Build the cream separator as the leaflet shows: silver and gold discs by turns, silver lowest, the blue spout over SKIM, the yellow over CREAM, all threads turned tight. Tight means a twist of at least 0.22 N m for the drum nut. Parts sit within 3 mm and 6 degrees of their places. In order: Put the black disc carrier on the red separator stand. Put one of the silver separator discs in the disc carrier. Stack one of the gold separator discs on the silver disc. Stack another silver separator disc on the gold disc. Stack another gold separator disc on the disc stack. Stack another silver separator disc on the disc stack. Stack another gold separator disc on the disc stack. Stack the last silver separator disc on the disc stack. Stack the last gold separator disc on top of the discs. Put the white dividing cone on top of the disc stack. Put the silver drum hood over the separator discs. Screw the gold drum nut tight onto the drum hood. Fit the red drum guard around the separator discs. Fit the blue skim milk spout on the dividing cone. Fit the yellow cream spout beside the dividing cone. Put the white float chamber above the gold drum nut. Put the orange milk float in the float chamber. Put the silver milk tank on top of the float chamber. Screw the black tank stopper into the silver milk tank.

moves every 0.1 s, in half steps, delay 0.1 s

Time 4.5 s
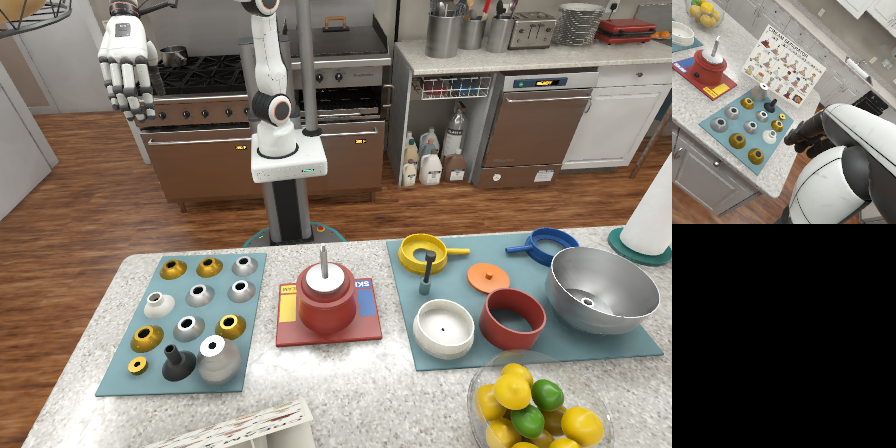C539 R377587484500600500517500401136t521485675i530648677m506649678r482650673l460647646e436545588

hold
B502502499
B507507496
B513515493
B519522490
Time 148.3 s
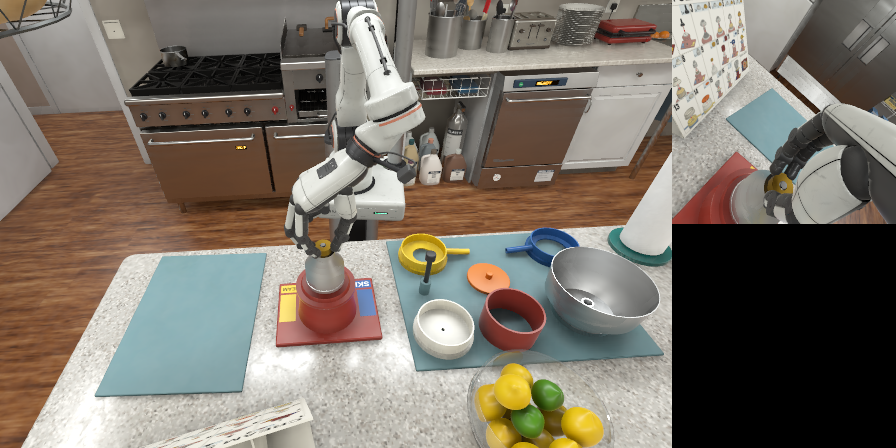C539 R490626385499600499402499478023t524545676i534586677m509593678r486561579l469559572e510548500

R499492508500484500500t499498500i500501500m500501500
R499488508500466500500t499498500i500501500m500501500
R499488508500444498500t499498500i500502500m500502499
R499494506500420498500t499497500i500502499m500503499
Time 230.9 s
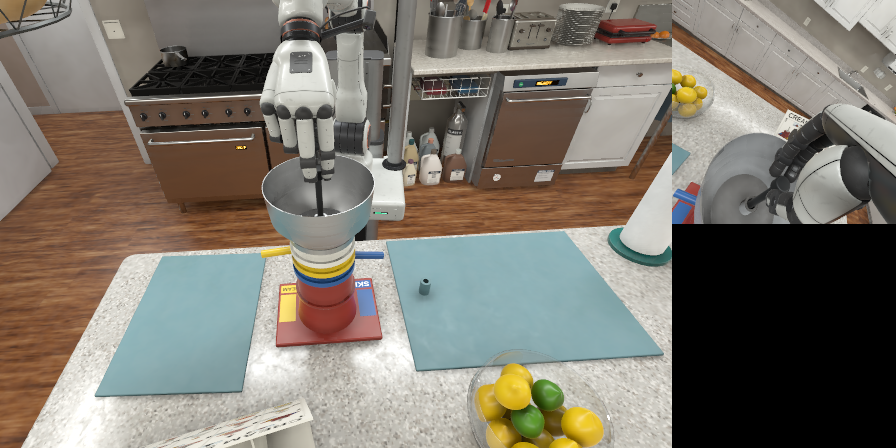C539 R490582387501600495500495400020t522547676i534585677m508590678r485561580l469560572e506545521

Rt500486501i500514501m501511500r501496506l501497508
Ri500508500m501505500r500498507l500499505
Rt500497500r500499506l500500504
Rr500501505l501500502
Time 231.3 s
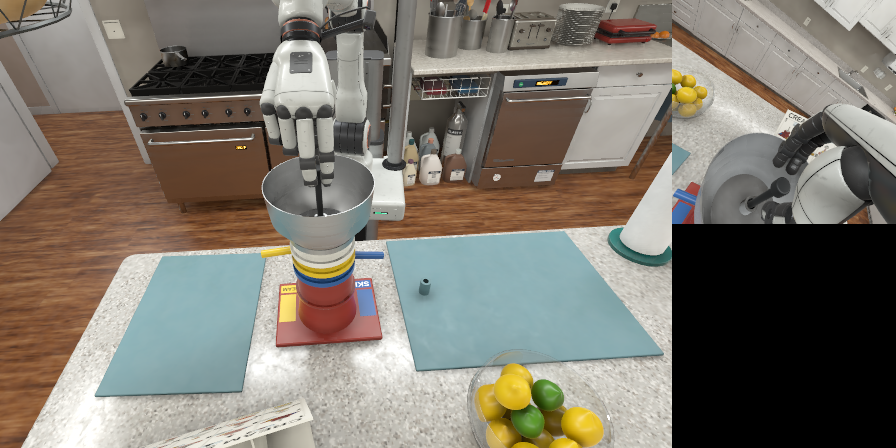C539 R490582387501600495500495400049t521532677i534601678m509603678r486557588l469556580e506545521

Rr500500503l501500502
Rr500500503l501500502
Rl500500502
Rl500499501
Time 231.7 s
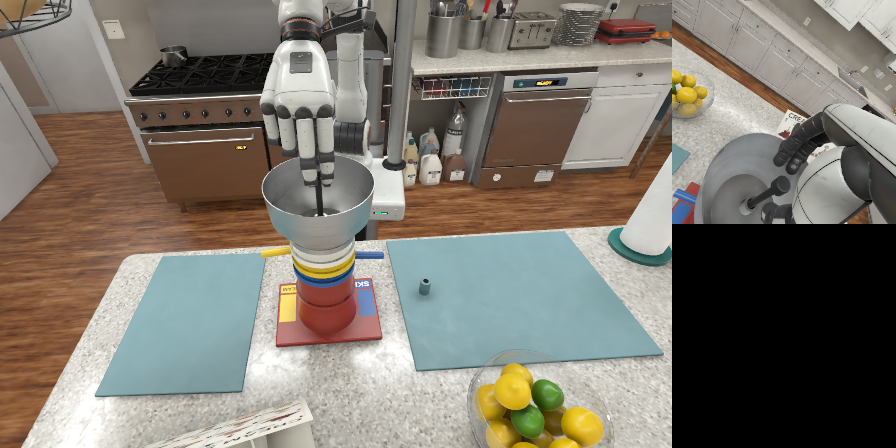C539 R490581387501600495500495400050t521531676i534602678m509603678r486557593l469556583e506545521

Rl501499501
hold
R500486502
R500464502
R500450512
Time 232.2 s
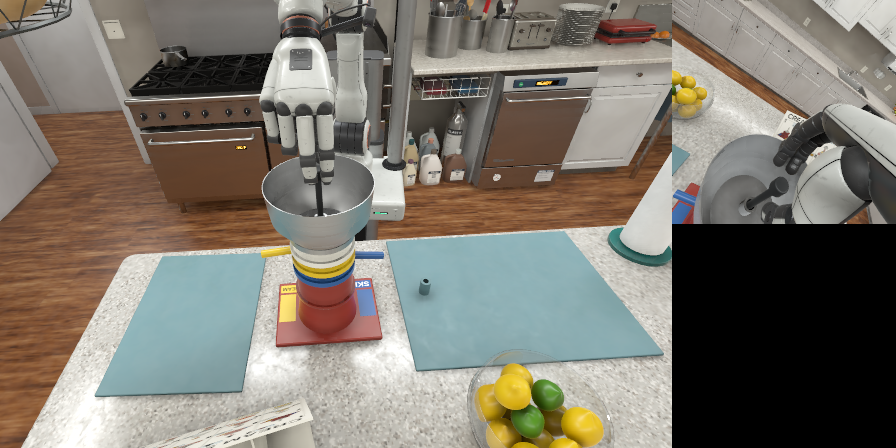C539 R490578387501600495500495400050t521531676i534602678m509603678r486557594l470556584e506545521

R503450530
R506458554
R508468576
R508480578
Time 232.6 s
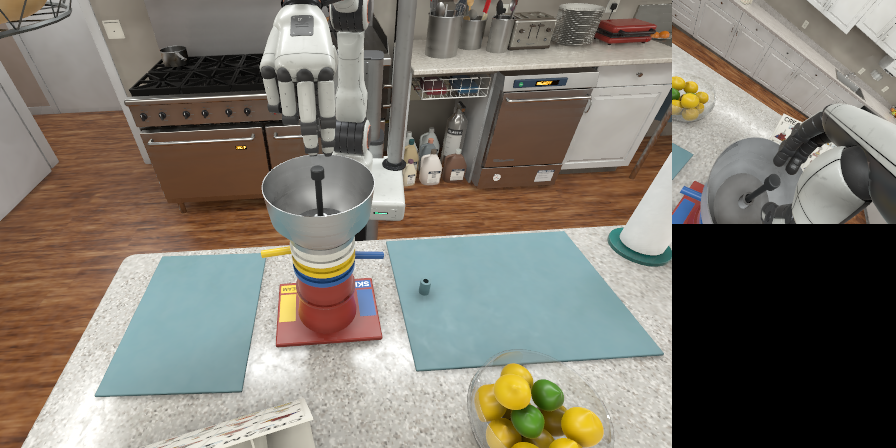C539 R491570396501600495500495400050t521531676i534602678m509603678r486557594l470556584e507545524

R508490564
R506498538
R502500514
R498502502
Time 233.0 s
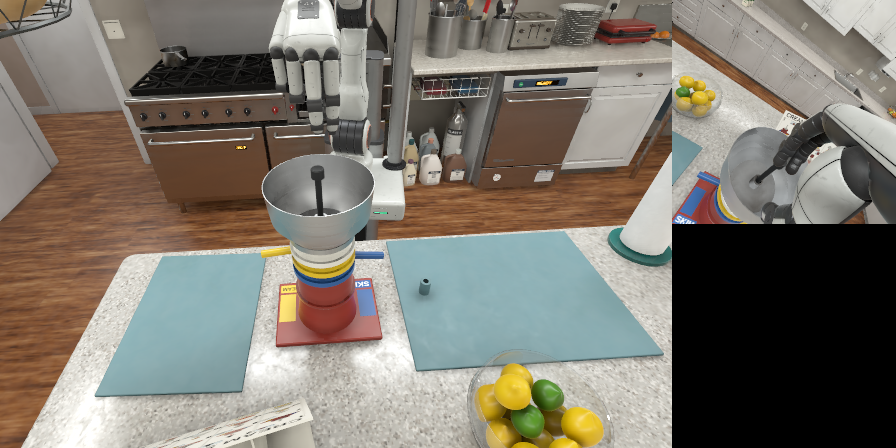C539 R493568407501600494500494400050t521531676i534602678m509603678r486557594l470556584e510546536

hold
hold
hold
hold
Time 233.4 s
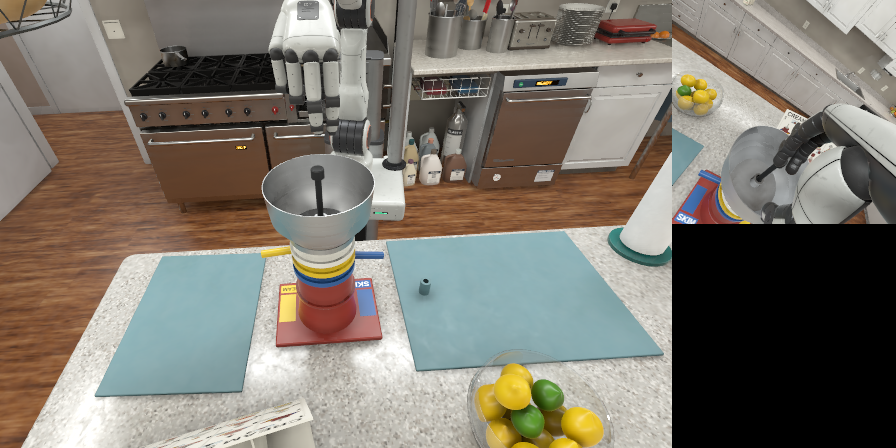C539 R492568407501600495500495400050t521531676i534602678m509603678r486557594l470556584e510546536

hold
hold
hold
hold
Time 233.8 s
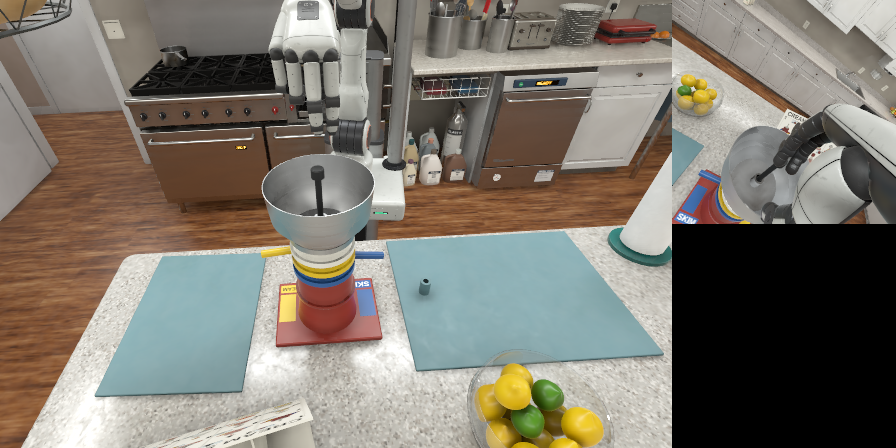C539 R493568407501600495500495400050t521531676i534602678m509603678r486557594l470556584e510546536

hold
hold
hold
hold
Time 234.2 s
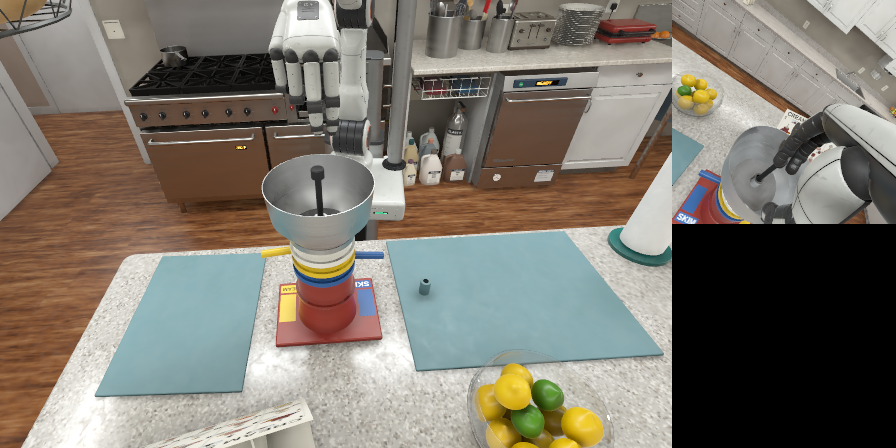C539 R493568407501600495500495400050t521531676i534602678m509603678r486557594l470556584e510546536

done
